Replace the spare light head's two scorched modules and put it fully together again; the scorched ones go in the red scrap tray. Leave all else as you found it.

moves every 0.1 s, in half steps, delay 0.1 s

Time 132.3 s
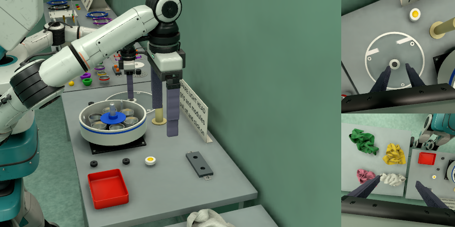C528 R492622463500600500473500596128e429589440 L450704673501600500512500401054e374630669

L486438409
L487444405
L486448403
L485450401
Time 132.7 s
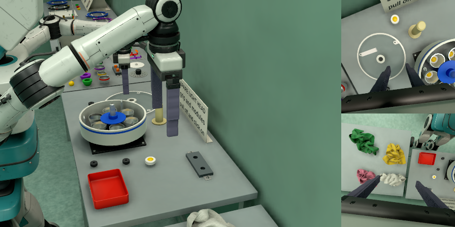C528 R492622463500600500473500596128e429589440 L447690653501600501512501401054e373625669

L487452399
L485458398e524474486
L485464395e529472483
L485474395e534476481
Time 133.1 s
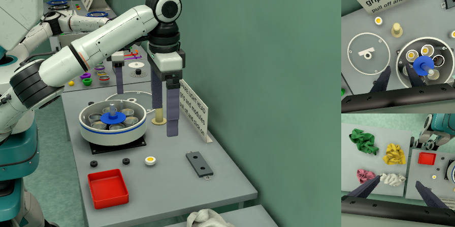C528 R492622463500600500473500596128e429589440 L443680631501600501513501401054e378620666

L486484396
L488504410
L490524430
L495546462
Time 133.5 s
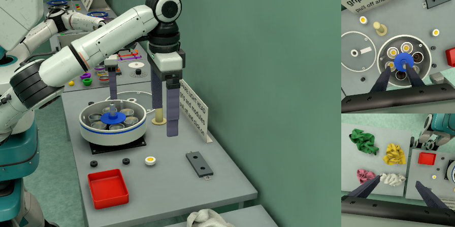C528 R492622463500600500473500596128e429589440 L440679610500600501512501401054e386617661

L497556487
L500546500
L500530500
L500514500
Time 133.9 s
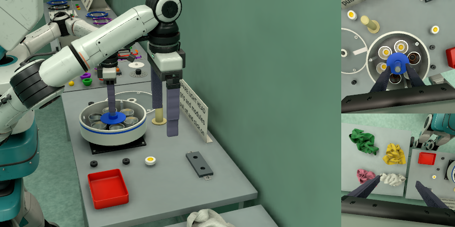C528 R492622463500600500473500596128e429589440 L440689607500600500513500401054e388621661

L500506500
hold
hold
hold
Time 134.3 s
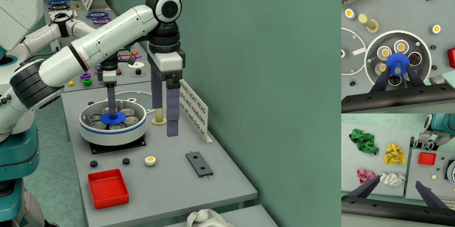C528 R492622463500600500473500596128e429589440 L439690607500600500512500401054e388622661

L502508501
L502518501500502500500
L500526500
L500528500
L500524500
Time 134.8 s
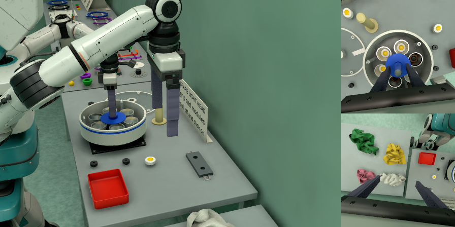C528 R492622463500600500473500596128e429589440 L440695607500600500512500401054e388624661

L500514500
L499506502
hold
hold
